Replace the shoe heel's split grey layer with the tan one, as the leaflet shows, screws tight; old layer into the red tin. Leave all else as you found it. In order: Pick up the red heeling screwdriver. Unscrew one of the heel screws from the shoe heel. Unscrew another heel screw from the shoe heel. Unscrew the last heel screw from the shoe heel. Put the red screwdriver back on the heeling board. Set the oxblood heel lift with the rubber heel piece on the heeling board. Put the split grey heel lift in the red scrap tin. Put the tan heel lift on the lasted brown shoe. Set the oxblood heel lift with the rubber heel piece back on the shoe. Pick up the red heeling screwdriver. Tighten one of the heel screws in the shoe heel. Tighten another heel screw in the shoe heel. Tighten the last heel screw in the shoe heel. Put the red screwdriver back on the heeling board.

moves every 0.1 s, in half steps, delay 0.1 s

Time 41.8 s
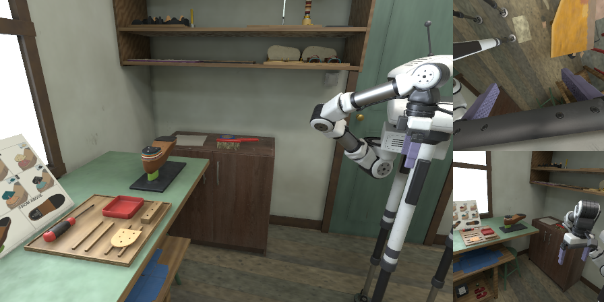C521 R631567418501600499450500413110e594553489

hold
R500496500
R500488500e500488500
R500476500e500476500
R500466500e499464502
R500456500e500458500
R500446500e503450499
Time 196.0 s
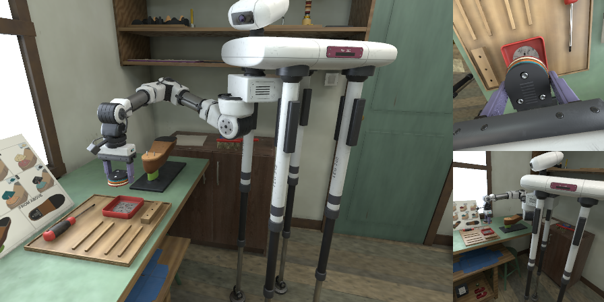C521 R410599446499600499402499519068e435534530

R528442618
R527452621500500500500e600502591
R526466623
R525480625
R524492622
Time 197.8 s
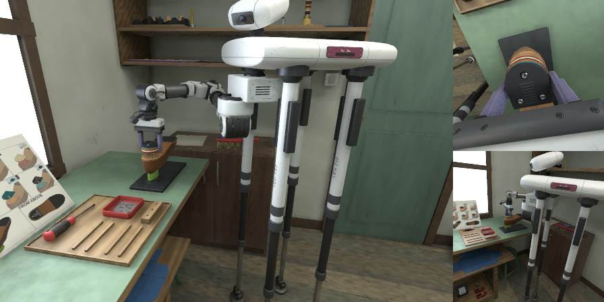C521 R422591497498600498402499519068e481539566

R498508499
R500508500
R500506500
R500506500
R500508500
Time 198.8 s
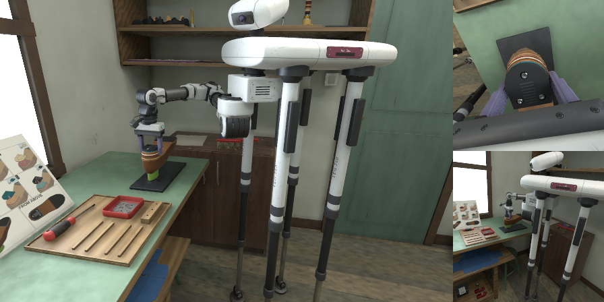C521 R421595497498600498402499519068e481540567

R500506500
R500506500
R501506498
hold
R500502500
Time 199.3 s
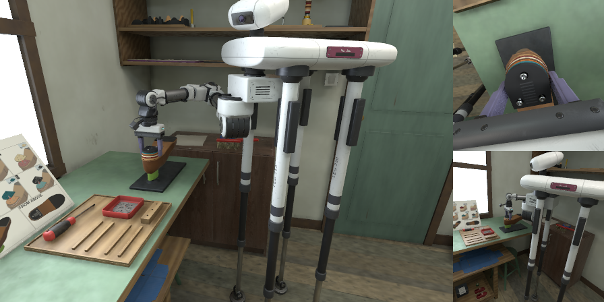C521 R421597497499600498402499519068e481541567

hold
hold
R500502500502500501511
hold
hold
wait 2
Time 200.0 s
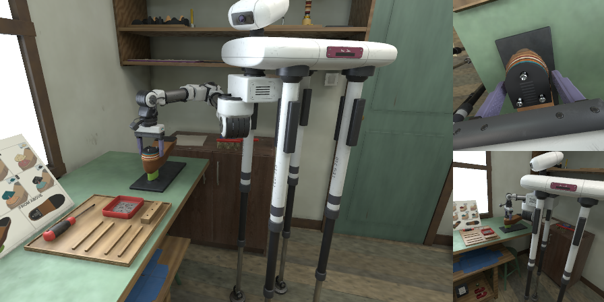C521 R421597497499600499402499519079e480541567

hold
R500490500
R500474500
R498454495
R494442484
R485448460
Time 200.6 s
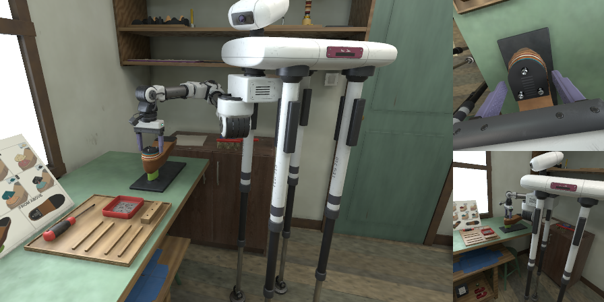C521 R421591496498600499402499519079e481539566

R475468434
R465490406
R460502388
R454508381504500500477
R448512381509500500500
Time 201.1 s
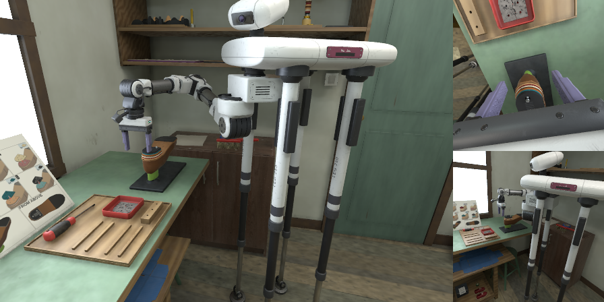C521 R414586475499600499402499518079e463532556

R442516384514500498500
R439520387520500496500
R435520390524500495500
R434522394526500496500
R433522396528502497500
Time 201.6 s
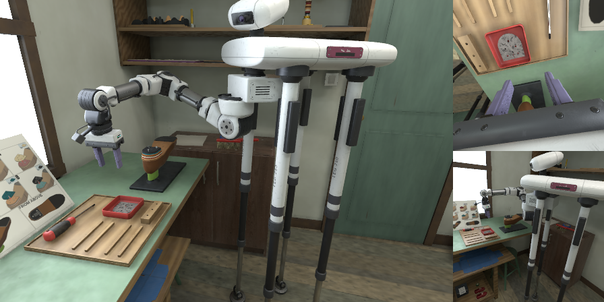C521 R399590447503599515402500519056e435527525

R433522396528502497500
R434520394528500497500
R432522393526500496500
R436524399526500496500
R444530414523500497500e511546328
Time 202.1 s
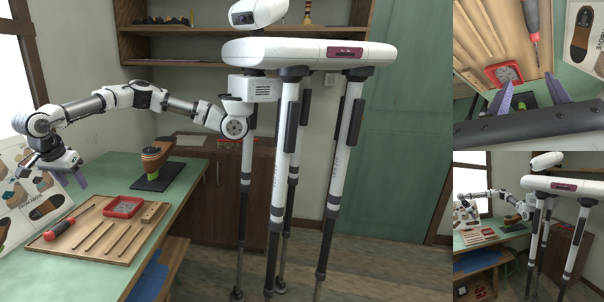C521 R382595420508592537402500520056e421533482

R455538429519498497500e525550347
R467556450513498499500e524558382
R478570471509500500500
R488564488
R495544498
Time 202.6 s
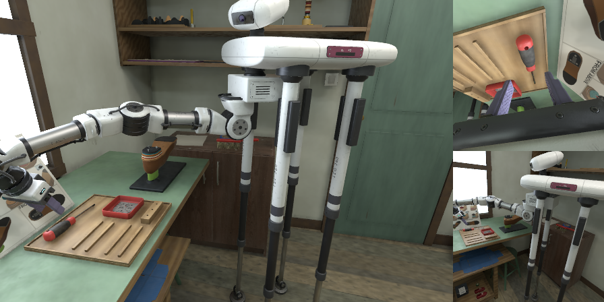C521 R373608406510587549402500520056e426547447

R499520502
hold
hold
R497516501
R497532503
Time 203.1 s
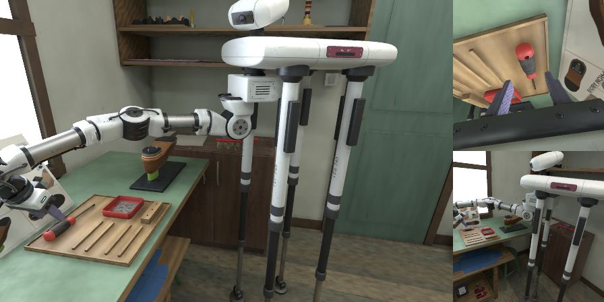C521 R373612406510587549402500520056e426550445

R498554504500502500500
R499562502500504500500
R499556502
R497540501
R497520501
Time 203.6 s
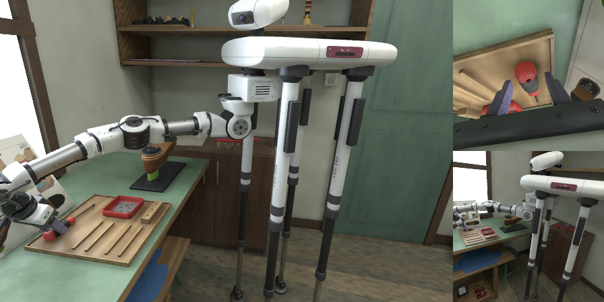C521 R373624406511587549402500522056e426557444

hold
hold
R500500500500500500460
R500500500500500500460
R500500500500500500460
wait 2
R500500500500500500460
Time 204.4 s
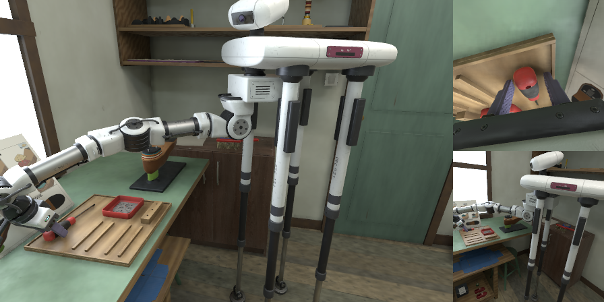C521 R373626406511587549402500522045e426559443

R500500500500500500467
hold
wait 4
R501482503496500500500
R501462507490500502500
R503438517476500505500
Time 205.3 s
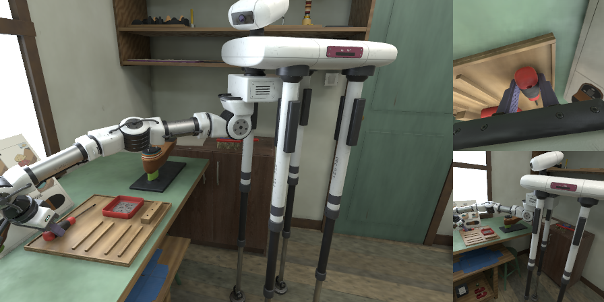C521 R373625406511587548402500521032e426558445

R509426528462500507500
R511412544448498509500
R515406555438498512500
R518408567433498512500
R520418577432498511500
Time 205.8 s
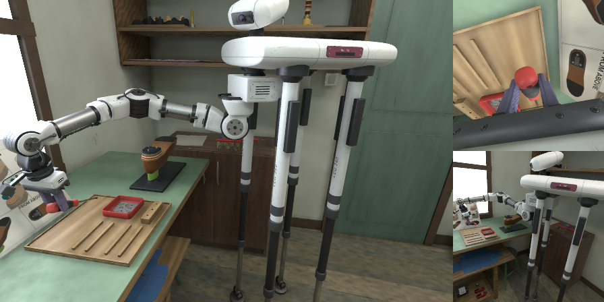C521 R375606414502599515402499520032e420538482

R521432586432498509500
R521444590434498510500
R519462585441498509500
R515476575450498508500
R510492555463498505500
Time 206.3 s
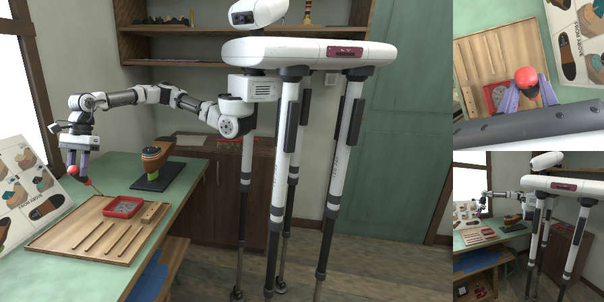C521 R380590435492591460402499519032e436540533

R506500536476500505500
R503504517488500501500
hold
hold
hold
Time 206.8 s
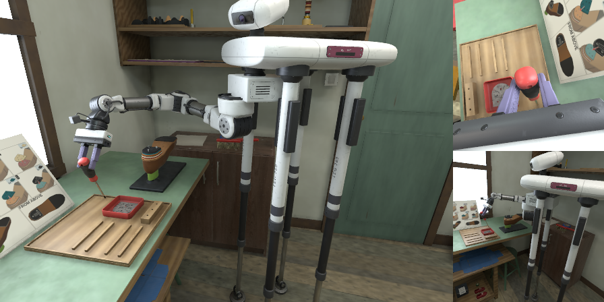C521 R381589444489582443402499518032e445550547

R499502502501500498506
R499504502
R501504503
R502504505504500500500
R503504512510500498500
R504504521517500497500
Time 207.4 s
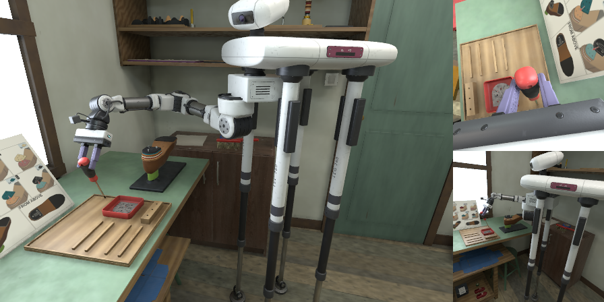C521 R381589444489582444402500518033e445550547

R505506528524500495500
R504508535528500495500
R503510537531500494500
R503512537533502495500
R502512534533502495500
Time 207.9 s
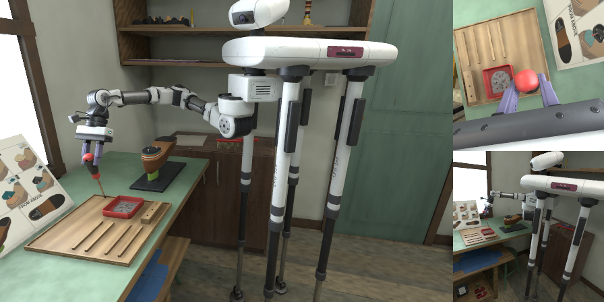C521 R383588450493590458402500518033e444542544

R502510534533500495500
R503510532531500494500
R503510532533500495500
R504508530531500494500
R503508528528500495500
